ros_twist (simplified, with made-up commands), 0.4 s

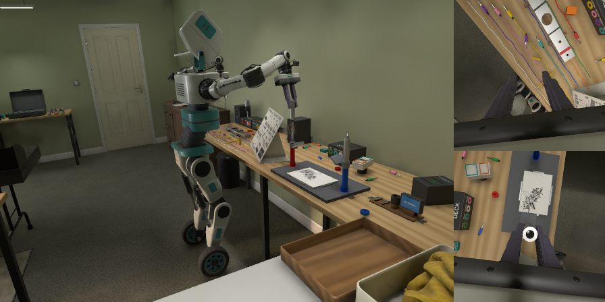R 391 -481 337, -1 -34 -94, -100 2 0, 23. L 371 400 339, 0 0 -100, 87 -49 0, 52. Base. Camera -539 -1712 576, 38 88 -29, 91 -42 -7

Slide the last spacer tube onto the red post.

right_twist: {linear: {x: -0.001, y: -0.001, z: -0.020}, angular: {x: 0.00, y: 0.00, z: 0.00}}
right_gripper: {position: 0.000}
left_twist: {linear: {x: 0.000, y: 0.000, z: 0.000}, angular: {x: 0.00, y: 0.00, z: 0.00}}
left_gripper: {position: 0.052}
cmd_vel: {linear: {x: 0.000, y: 0.000}, angular: {z: 0.000}}
